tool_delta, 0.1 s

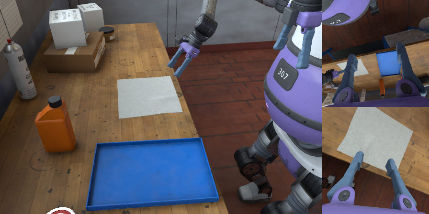R 58 523 962, -55 82 -14, -34 -6 94, 60. L 345 304 639, 0 100 0, 15 0 -99, 100. Camera 645, 0 60 80, 100 0 0

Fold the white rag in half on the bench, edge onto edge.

R497502513494501519500 L500500500
